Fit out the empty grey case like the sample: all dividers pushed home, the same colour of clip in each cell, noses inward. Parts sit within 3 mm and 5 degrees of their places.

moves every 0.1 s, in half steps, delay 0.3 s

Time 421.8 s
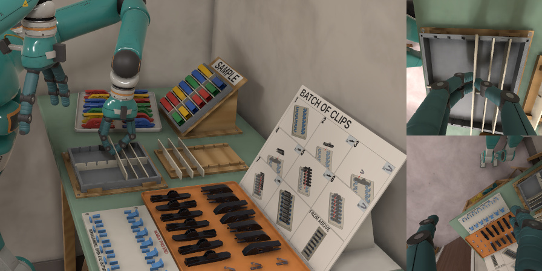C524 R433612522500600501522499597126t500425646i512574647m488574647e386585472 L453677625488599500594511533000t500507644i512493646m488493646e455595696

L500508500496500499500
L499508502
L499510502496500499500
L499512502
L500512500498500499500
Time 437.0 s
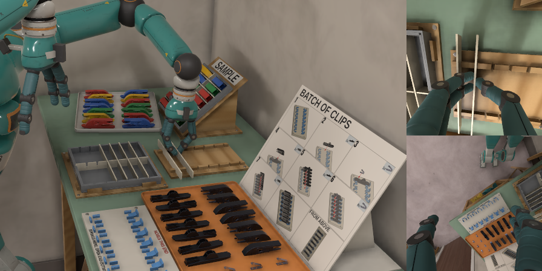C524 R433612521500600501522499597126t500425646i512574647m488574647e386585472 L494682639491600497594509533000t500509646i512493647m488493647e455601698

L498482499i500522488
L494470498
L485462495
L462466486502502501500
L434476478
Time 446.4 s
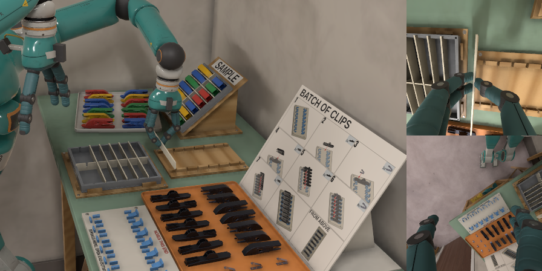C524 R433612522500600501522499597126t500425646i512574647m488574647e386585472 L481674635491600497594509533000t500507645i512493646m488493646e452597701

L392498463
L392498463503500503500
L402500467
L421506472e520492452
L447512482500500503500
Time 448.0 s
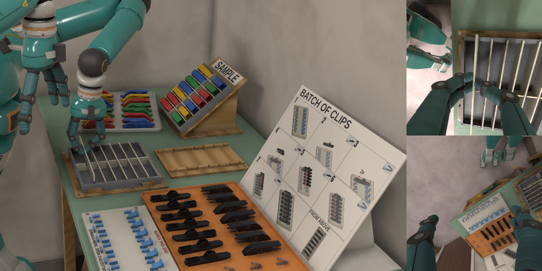C524 R433612521500600501522499597126t500425646i512574647m488574647e386585472 L434676619488599501594511533000t500507644i512493646m488493646e459593686

L501506498
L500506500497500500500
L500506497497500500500
L501508498
L500508500497500497500
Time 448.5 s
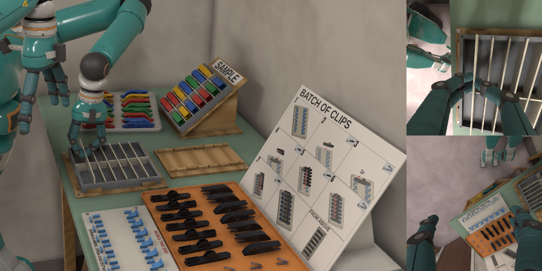C524 R433612522500600501522499597126t500425646i512574647m488574647e386585472 L435678618488599501594511533000t500507644i512493646m488493646e460594686

L500510500496500499500
L500512500496500499500
L500512500t500473483i500523487m500521489
L500510500
L500508500
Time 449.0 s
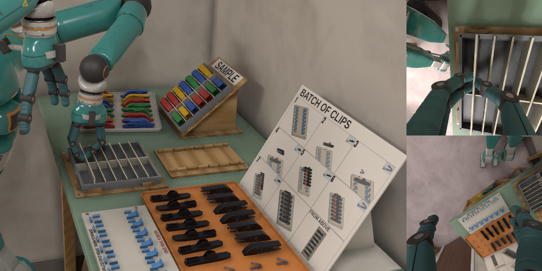C524 R433612522500600501522499597126t500425646i512574647m488574647e386585472 L434680618488599498594512533000t500507644i512493646m488493646e459596688

L500506500
hold
hold
L500500500
hold
hold
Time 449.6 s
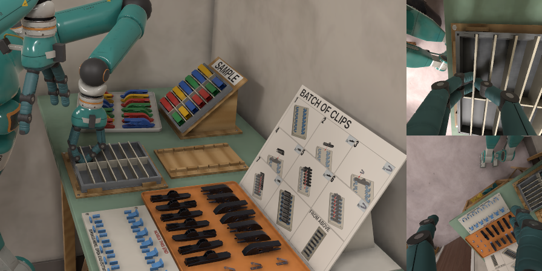C524 R433612522500600501522499597126t500425646i512574647m488574647e386585472 L434682618489599497594512533000t500507644i512493646m488493646e460597688

hold
Lt500483491i500514493m500513494
Lt500497499i500503499m500502499
Lt500501500i500499500m500499500
Lt500502500i500498500m500498500
Lt500503500i500497500m500497500
hold
Lt500502500
Lt500502500
Lt500503500
L500496500
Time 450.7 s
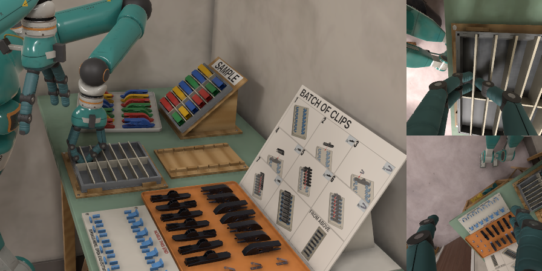C524 R433612521500600501522499597126t500425646i512574647m488574647e386585472 L434682618489599497594512533003t500510645i512490647m488490646e460597688

L500486500
L502472501
L500464500i500499500m500499500
L500460500t500500501
L500462500t500501501
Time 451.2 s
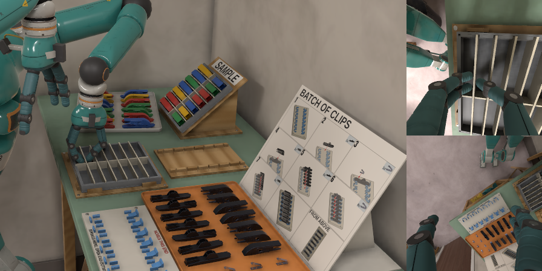C524 R433612521500600501522499597126t500425646i512574647m488574647e386585472 L434681618489599497594512533006t500512644i512489647m488489646e459597688

L500470500i500499500m500499500
L500482500
hold
hold
L500500500
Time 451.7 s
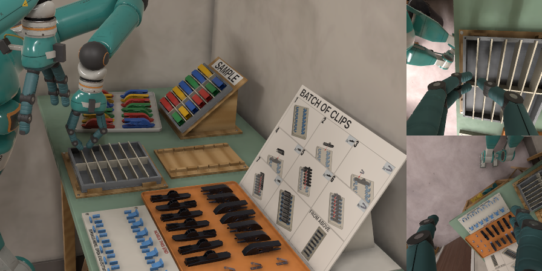C524 R433612522500600501522499597126t500425646i512574647m488574647e386585472 L434671618489599497594512533008t500513645i512488647m488488646e457592690

hold
Lt500502501i500498501m500498501
Lt500514505i500486504m500486504
Lt500534506i500466505m500465505
Lt500551501i500454501m500451501
Lt500547495i500455496m500453496
Lt500530494i500467495m500469495
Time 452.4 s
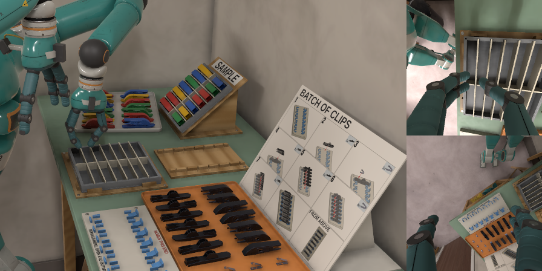C524 R433612521500600501522499597126t500425646i512574647m488574647e386585472 L434670618489599497594512533024t500521649i512480649m488480649e456591691

Lt500514496i500482496m500485496
hold
Lt500502499m500498499
L503500503498504499500t500494500i500506500m500506500
L513496509500514497500t500488500i500512500m500511500
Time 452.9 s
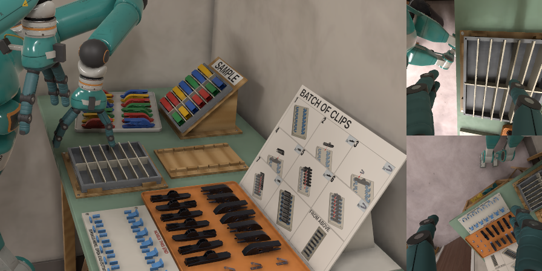C524 R433612521500600501522499597126t500425646i512574647m488574647e386585472 L434670618489599497594512533126t500574646i512427647m488427647e456591691

L523494517501528496500t500489500m500511500
L535492524502542491500t500491499i500510499m500510499e487494521
L542490528501550490500t500493499i500510499m500510499e482492527
L545488530499554489500t500494500i500511500m500511500
L541490529499550489500t500494500i500512500m500512500
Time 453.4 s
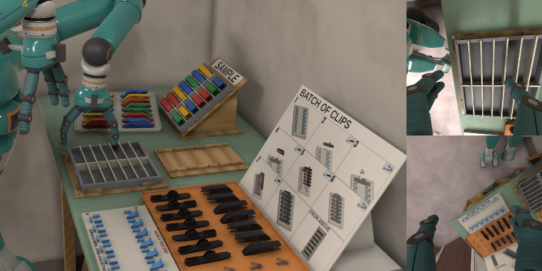C524 R433612521500600501522499597126t500425646i512574647m488574647e386585472 L438669621491600498598509518108t500563646i512438647m488438647e455591693

L532492524499538492500t500493500i500512497m500512497
L521494515500526494500t500492500i500512493m500512493
L510498506t500492500i500513486m500513486
Lt500492498i500512487m500512487
L500500500t500491494i500511491m500511491
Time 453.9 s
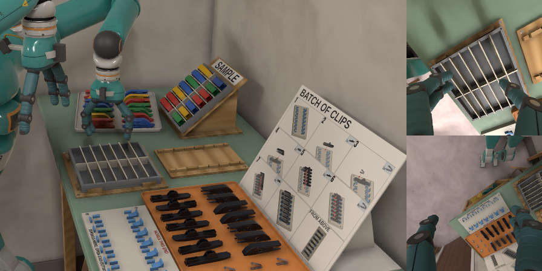C524 R433612522500600501522499597126t500425646i512574647m488574647e386585472 L449666628499600500597500476080t500553646i512456645m488456645e450591701

Lt500491490i500510496m500510496
Lt500489487i500510499m500510499
Lt500489489i500505500m500505500
Lt500491493i500505500m500505500
Lt500493498i500504500m500504500 B500499502
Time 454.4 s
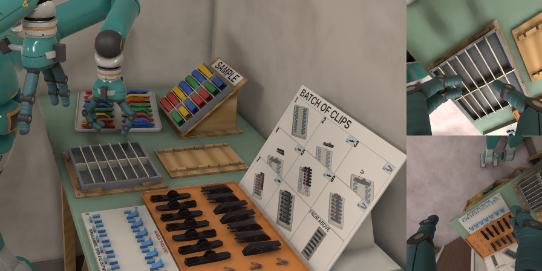C524 R433612521500600501522499597126t500425646i512574647m488574647e386585472 L449666629500600500596500473047t500539638i512474631m488474631e449591702

Lt500494500 B500495512
Lt500495500 B500488528
B501481543
Lt500494498i500503499m500503499 B501476555
Lt500495500i500501500m500501500 B502472564
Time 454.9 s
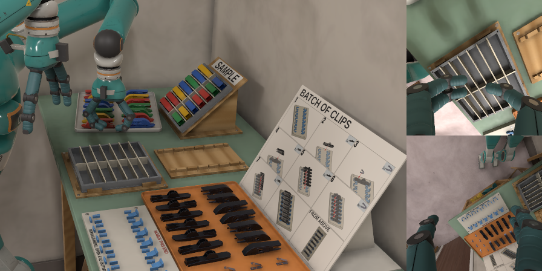C524 R435612523500600501520499598126t500425646i512574647m488574647e387585471 L448666630500600500597500476027t500526630i512481631m488481631e448591703

Lt500496499i500503499m500503499 B502471568
Lt500500501i500499500m500499500 B502471568
Lt500500501 B502473564
Lt500500501 B502476556
B501481545
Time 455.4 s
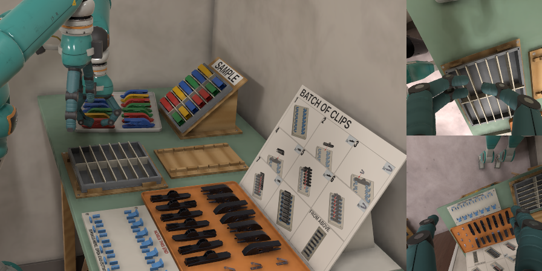C524 R450612528500600501497499600126t500425646i512574647m488574647e413585468 L439666636500600500600500498019t500519629i512484630m488484630e424591707

B500487530
B500494514
hold
hold
hold
